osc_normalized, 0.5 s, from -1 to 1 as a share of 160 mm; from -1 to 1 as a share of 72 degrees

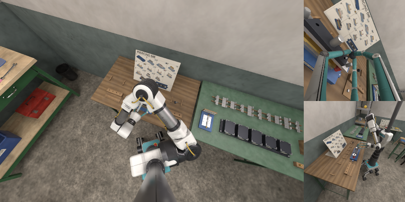R 452 -47 154, 71 -64 -28, -47 -74 48, 16, tips 0 -19 199, 3 2 199, -17 11 199. Base. Camera 135 -15 939, 36 -10 -93, -26 -97 0

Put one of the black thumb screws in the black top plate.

[0.000, -0.011, 0.001, 0.000, 0.000, 0.000, 0.99, 0.000, 0.000, 0.000, 0.000, 0.000, 0.000, 0.000, 0.000, 0.000, 0.000, 0.000, 0.000]
